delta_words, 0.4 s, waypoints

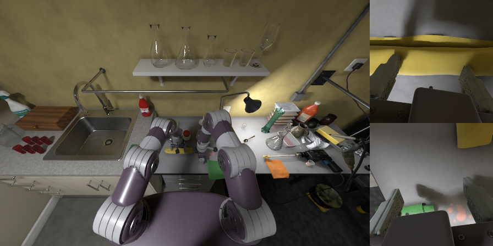R 113 845 421, 0 100 0, -1 0 100, 94. L -51 862 489, 0 100 1, 99 0 -16, 94. Base. Head 0 48. Camera 1695, 0 74 67, 100 0 0

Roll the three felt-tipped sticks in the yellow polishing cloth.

R right 0 L down 3 away 7 B500500500
